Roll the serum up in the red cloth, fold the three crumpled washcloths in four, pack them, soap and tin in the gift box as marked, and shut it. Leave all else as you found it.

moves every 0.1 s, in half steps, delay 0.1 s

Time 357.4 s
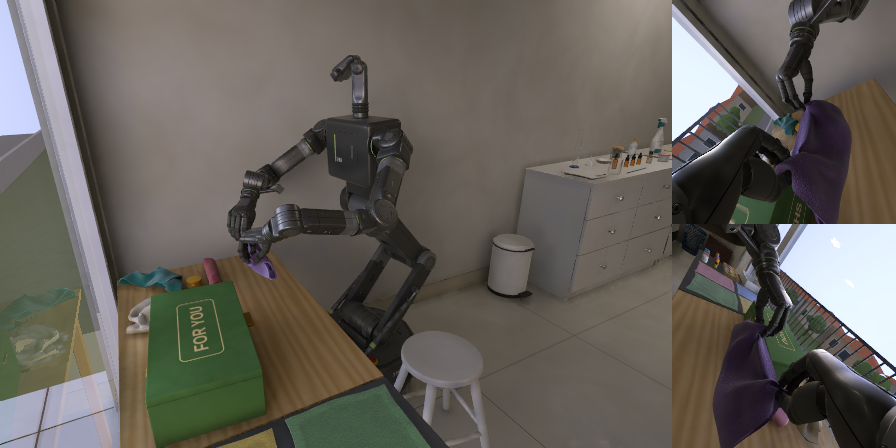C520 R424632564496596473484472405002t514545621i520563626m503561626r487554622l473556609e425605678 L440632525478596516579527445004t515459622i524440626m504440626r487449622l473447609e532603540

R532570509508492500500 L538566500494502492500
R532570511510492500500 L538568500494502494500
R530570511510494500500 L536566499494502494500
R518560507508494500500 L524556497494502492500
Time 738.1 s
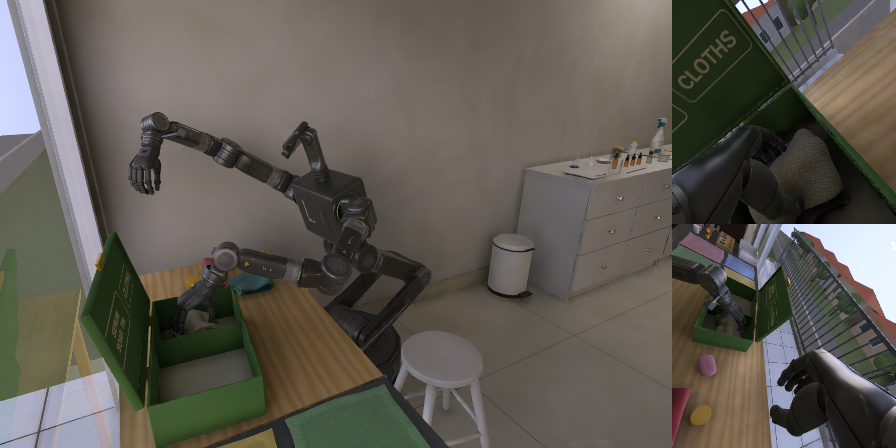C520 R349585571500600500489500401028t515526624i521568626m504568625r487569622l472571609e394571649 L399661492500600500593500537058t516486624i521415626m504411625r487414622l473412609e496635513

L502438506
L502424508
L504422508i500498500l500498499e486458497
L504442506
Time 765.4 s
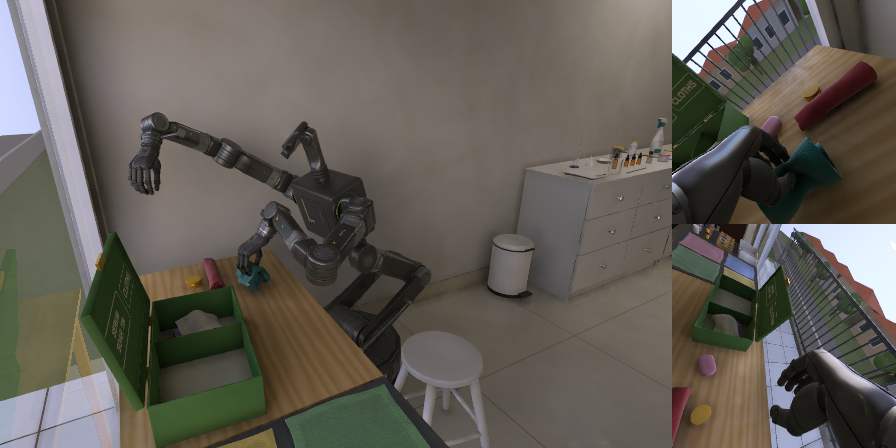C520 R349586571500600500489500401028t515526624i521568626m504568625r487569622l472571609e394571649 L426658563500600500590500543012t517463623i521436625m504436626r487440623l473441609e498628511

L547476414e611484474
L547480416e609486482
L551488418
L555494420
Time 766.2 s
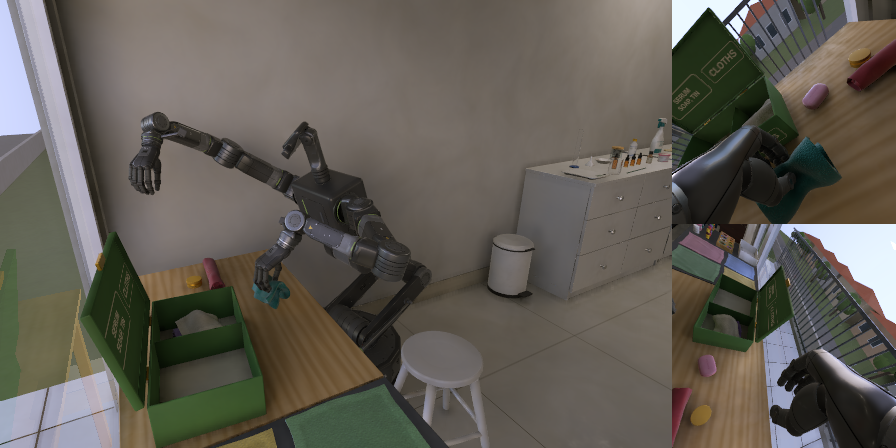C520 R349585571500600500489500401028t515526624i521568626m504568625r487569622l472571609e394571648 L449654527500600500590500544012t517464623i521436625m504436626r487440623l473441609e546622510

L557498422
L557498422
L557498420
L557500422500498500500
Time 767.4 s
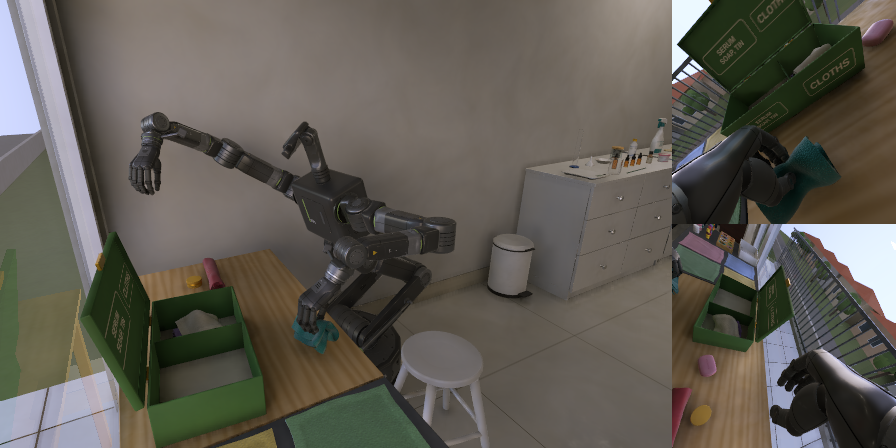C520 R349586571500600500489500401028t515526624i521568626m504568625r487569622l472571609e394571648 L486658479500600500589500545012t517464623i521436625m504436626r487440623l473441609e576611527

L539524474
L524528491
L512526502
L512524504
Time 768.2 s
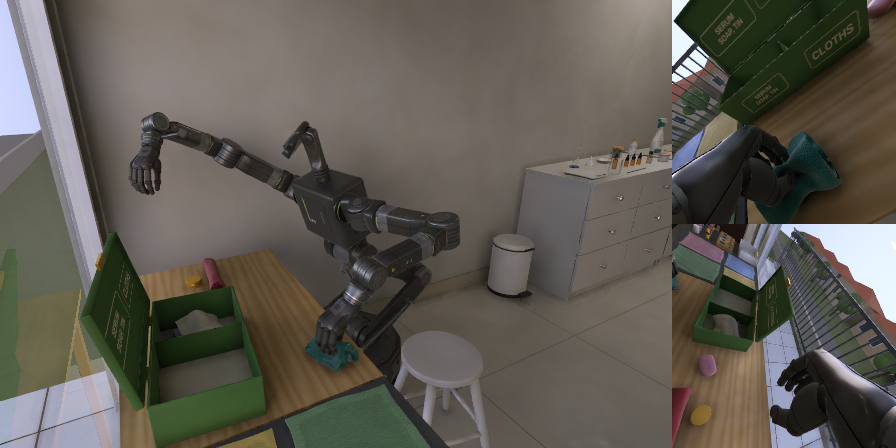C520 R349585571500600500489500401028t515526624i521568626m504568625r487569622l472571609e394571648 L495669474500600500589500545012t517464623i521436625m504436626r487440623l473441609e579610530

hold
hold
L502506504
L502512504
L504516504
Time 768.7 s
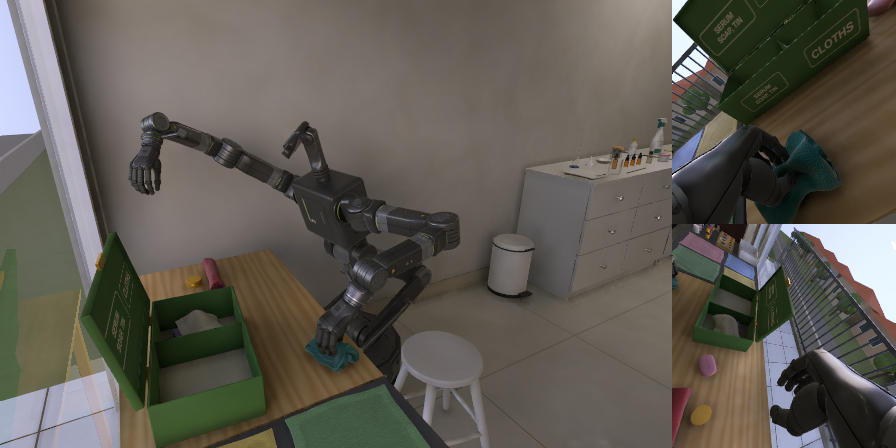C520 R349586571500600500489500401028t515526624i521568626m504568625r487569622l472571609e394571648 L495670474500600500589500545012t517464623i521436625m504436626r487440623l473441609e579609530

L504518504
hold
L502512504t501477490i499515495m500510496
Lt501481493i499513496m500508497
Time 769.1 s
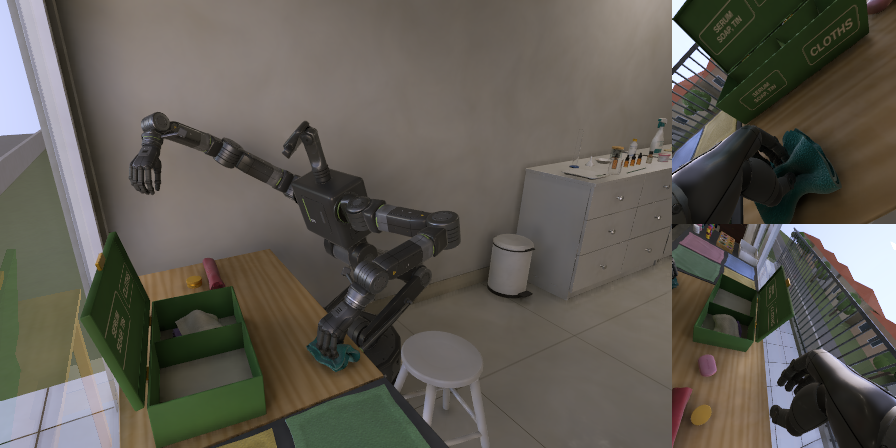C520 R349586571500600500489500401028t515526624i521568626m504568625r487569622l472571609e394571648 L495671474499600499589501545012t517464623i521437625m504437626r487440623l473441609e579609530

Lt500484494i499512497
Lt500489496i500509498m500506498r500501499l500498500
Lt499499499i500503499m500501499r500497499l500494500
Lt499508501i500497500m500497500r500492499l500490500
Lt498508501i500496500m500496500r500492500l500492500
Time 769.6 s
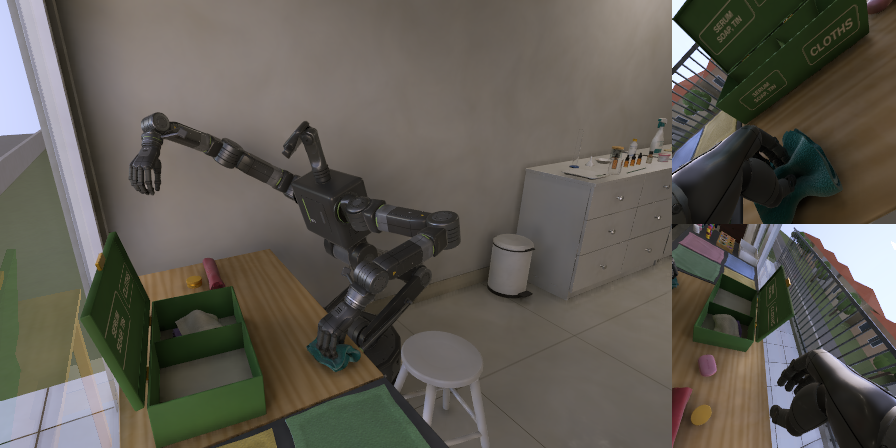C520 R349586571500600500489500401028t515526624i521568626m504568625r487569622l472571609e394571648 L495671474500600499589501545017t516469624i521437625m504436625r487438622l473436609e579609530

Lt498507501i500495500m500496500l500494500
Lt499505501i501494501m500495501r500497500l500497500
Lt499507501i501491501m500493501r500496500l500496500
Lt499507500i501491501m500492501
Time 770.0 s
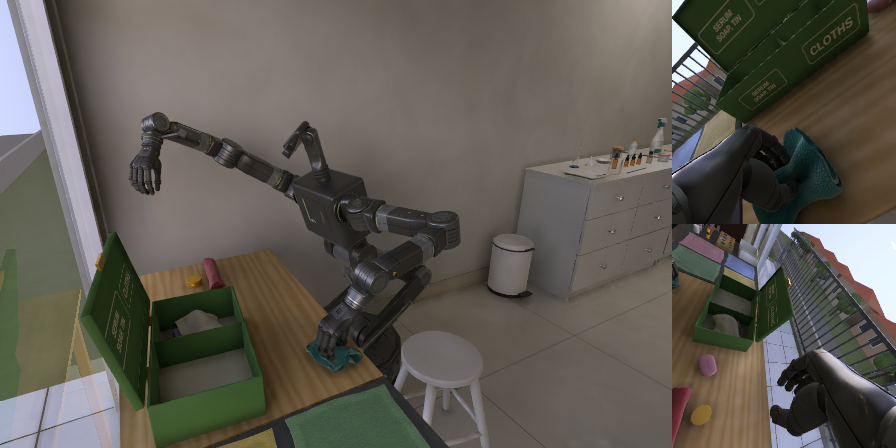C520 R349586571500600500489500401028t515526624i521568626m504568625r487569622l472571609e394571648 L496672474500600499589500545027t515475624i521434625m504433625r487432622l473430609e579609530

Li500492501m500493501
Lt500506500i500492501m500493501r500498500l500497500
Lt500506500i500491501m500493501r500497500l500496500
Lt500507500i500489501m500492501r501495500l500495500
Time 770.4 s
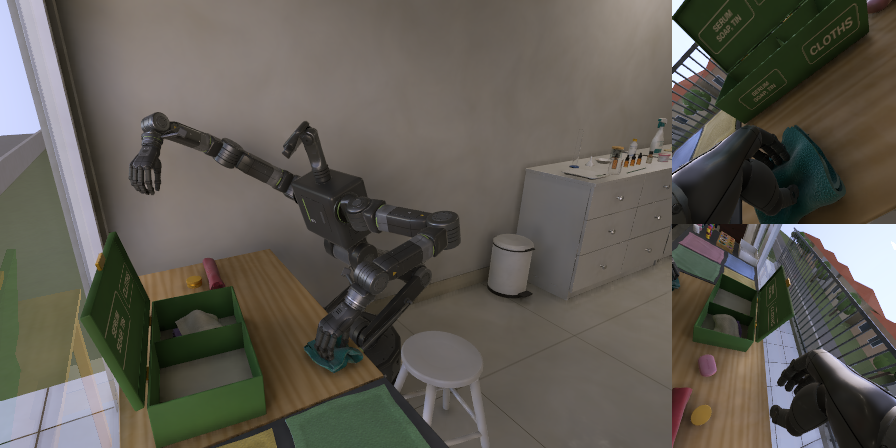C520 R349586571500600500489500401028t515526624i521568626m504568625r487569622l472571609e394571648 L496672474500600499589501545038t514480624i521428625m504426625r487428622l473426609e579609530

Lt501508500i501488501m500491501r501494500l500495500
Lt501508500i501489500m500491500r501494500l500496500
Lt501509500i501488500m500491500r500492499l500495500
Lr500497500
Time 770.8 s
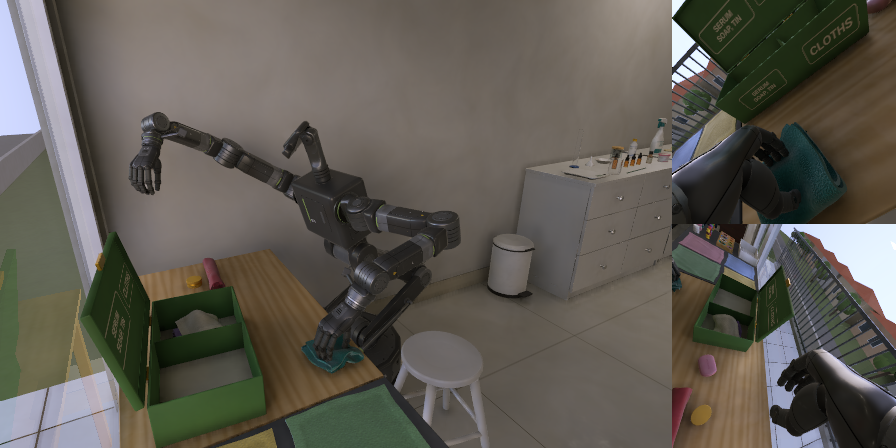C520 R349585571500600500489500401028t515526624i521568626m504568625r487569622l472571609e394571648 L496672474499600499589501545053t515487624i521420625m504418625r488420622l473420609e579609530

hold
Lt500508500i500489500m499494501r500498500l500496500
hold
Lt500509500i500488499m499493501r500496500l500495500
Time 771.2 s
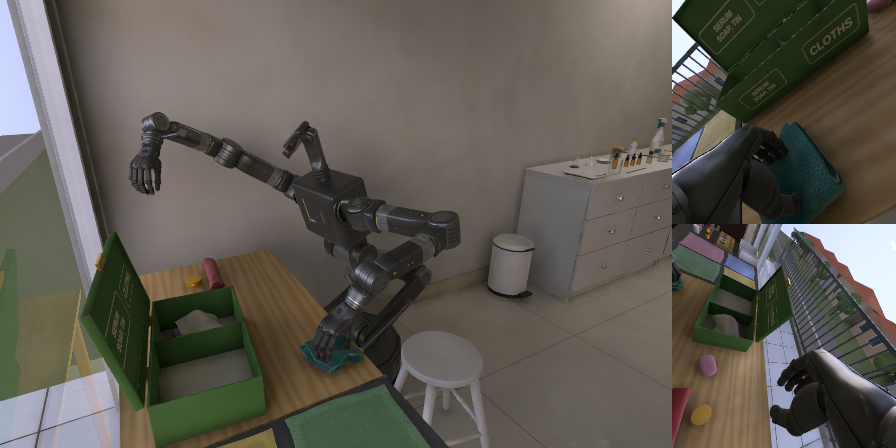C520 R349585571500600500489500401028t515526624i521568626m504568625r487569622l472571609e394571648 L496672474499600499589501545062t515492624i521415626m504414625r488417621l472415609e579609530

Lt500508500i500489499m500493500r500496500l500498500
Lt500508499i500488498m500492499r500495500l500495499
L500506502t500507500i500489499m500493500r500496500
Lt500507499i501489498m500492500r500494500l500494498
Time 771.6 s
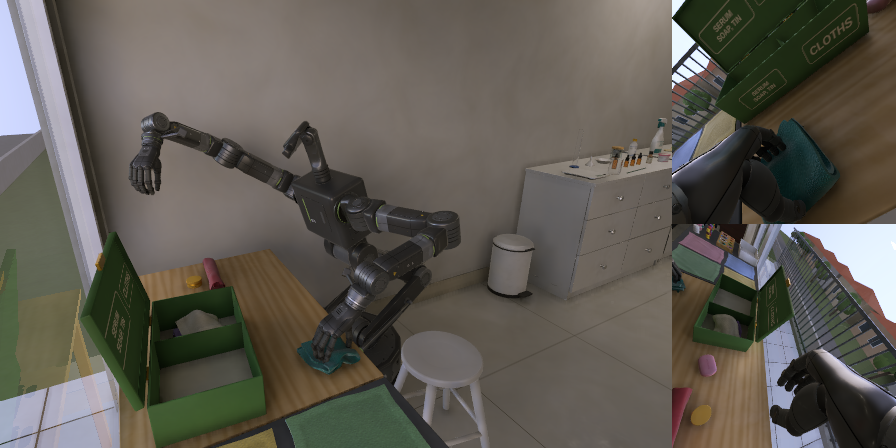C520 R349586571500600500489500401028t515526624i521568626m504568625r487569622l472571609e394571648 L496672474499600499589501545080t515501624i521406624m504406624r488412621l472410609e579609530

Lt500501500i501492499r500495500
Lt500500501i501492499m500494500r500492500l500495498
Lt500498501r499493500
Li501497500r499494500
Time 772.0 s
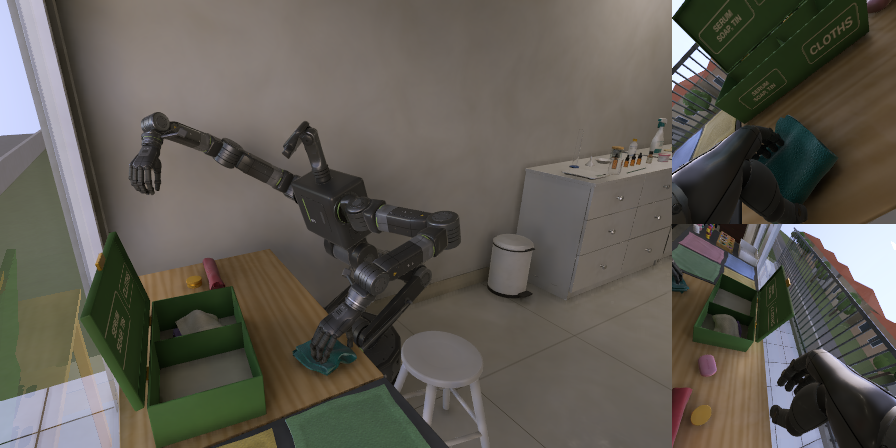C520 R349585571500600500489500401028t515526624i521568626m504568625r487569622l472571609e394571648 L496672474499600499589501545089t515503624i521397624m504399624r488404622l472405607e579609530

Li500500501m500501501
Li500502501m500502501
Li500503501m500503501r501500500
Li501504501m500504501r500502500
L502504504i501505501m500505501r500503500
L510504508502506498500i501506501m500505501r500503500
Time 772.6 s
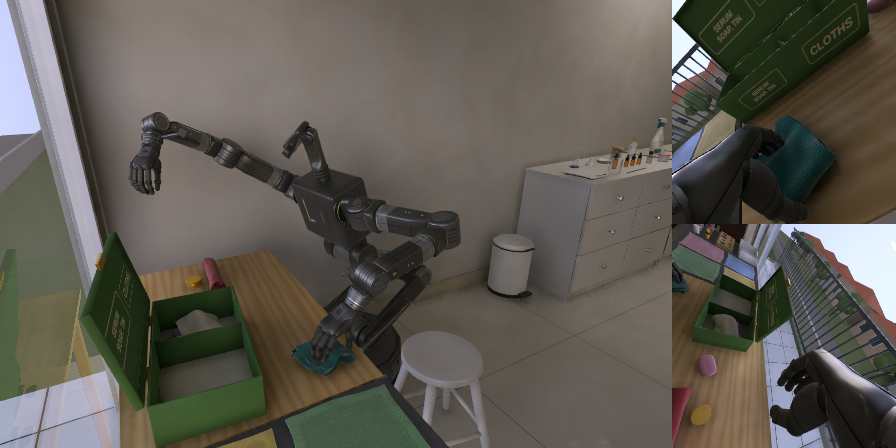C520 R349586571500600500489500401028t515526624i521568626m504568625r487569622l472571609e394571648 L495672474499600499589501545087t515502625i521399625m504400625r487402622l472404606e579609530

L519504513502510498500i500506501m500506501
L523506515502512496500i500506501m500506500
L523506517502512496500i500506501
L523504517502512496500t500499500i500504501m500502500r500502500l500501501
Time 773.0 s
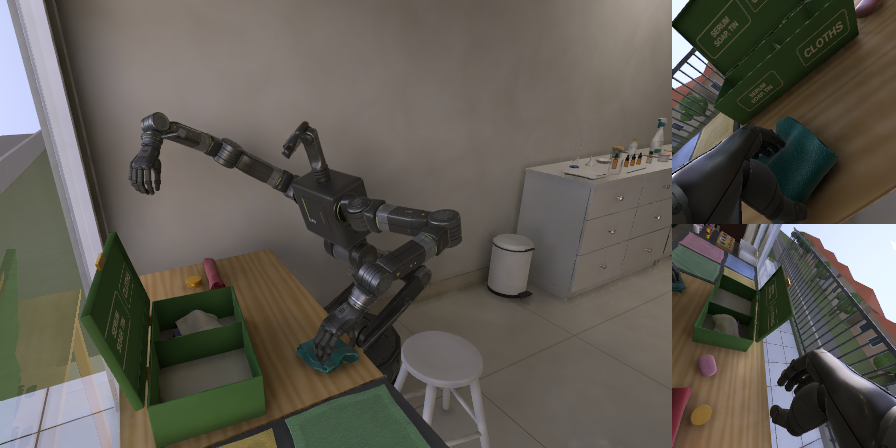C520 R349585571500600500489500401028t515526624i521568626m504568625r487569622l472571609e394571648 L498672476499600499592501539083t515501625i521403625m504404625r487404622l472404606e581608532

L523504515502512498500t500494501i500505501r500505500l500503502
L523506515502512498500t500493501
L525506515502512496500t500495500
L525504517502512496500i500504500
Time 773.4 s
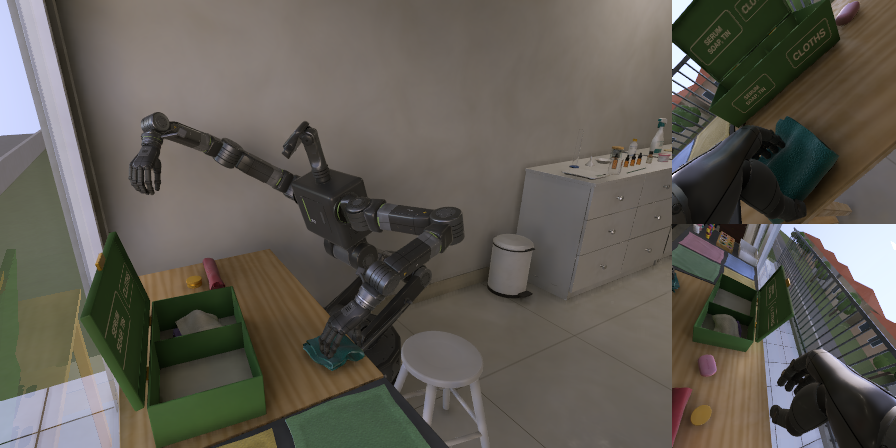C520 R349585571500600500489500401028t515526624i521568626m504568625r487569622l472571609e394571648 L503672478498600499595502531078t515496625i521403625m504404625r487408621l472407608e584607535

L525504515502512496500t500501499
L523506515502512496500t500501500r500502500l500502501
L521506515502512496500i500505501m500502500r500503500
L514504511r500503500
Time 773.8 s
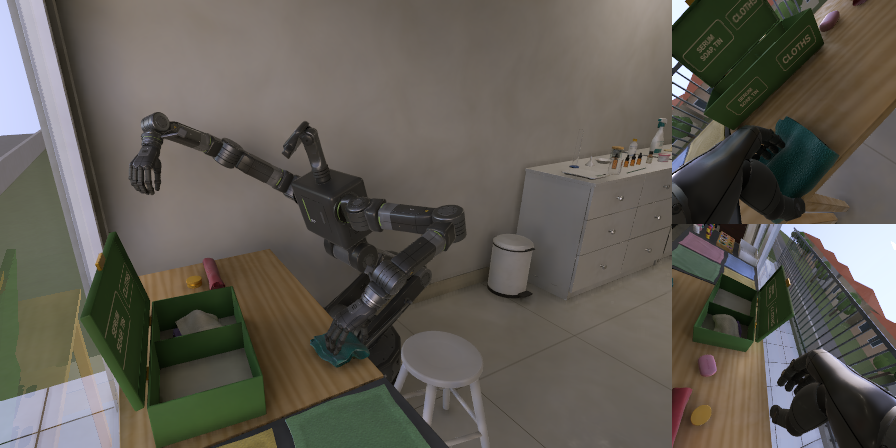C520 R349585571500600500489500401028t515526624i521568626m504568625r487569622l472571609e394571648 L507672481499600499597501523078t515496625i521403625m504404625r487409621l472408608e586607537

L508502508502502498500t500498500m500503500
L508492506500498504500t500494500i500508501m500503500l500501500
L510480506498494512500t500489500i500509501m500504500
L510470506497492516500t501481499i500513500m500506500r500501500
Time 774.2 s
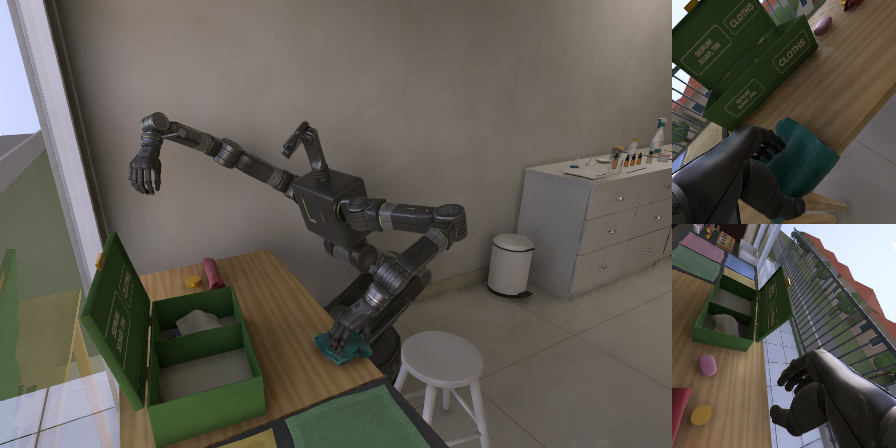C520 R349586571500600500489500401028t515526624i521568626m504568625r487569622l472571609e394571648 L508671482496600499597504523071t515493625i520408626m504407625r487411621l472410609e588607540

L508466506497494516500t501480498i500513500m500508500r500503500l500502500
L504478504498496510500t500488498i500509499m500508500r500506500l500506500
L500490502i500507499m500509500r500511500l500511500
Lt499517501i501493500m501500500r500499500l500499500
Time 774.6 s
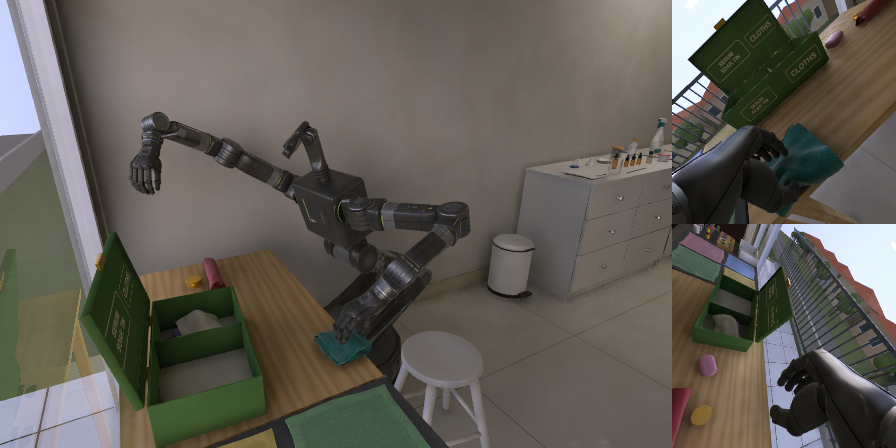C520 R349585571500600500489500401028t515526624i521568626m504568625r487569622l472571609e394571648 L510666482487599497595514527040t516474623i520422625m504415625r488415621l472415609e590607544

Lt499522501i501488500m500494500r500493500l500494500
hold
hold
Lt500503500
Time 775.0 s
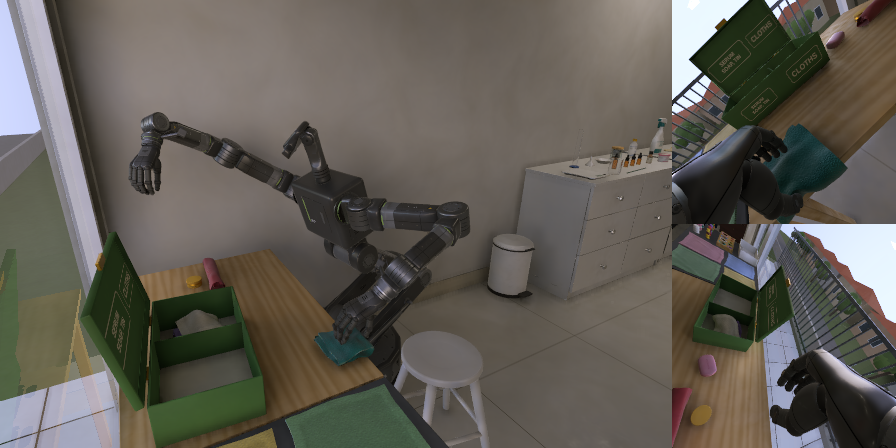C520 R349585571500600500489500401028t515526624i521568626m504568625r487569622l472571609e394571648 L509666482487599497595514527068t515494624i521412625m504412625r487411622l472411609e590607544

Ll500499500
hold
L508496508496496508500m500499500r500499500l500498499
L521494515493492518500
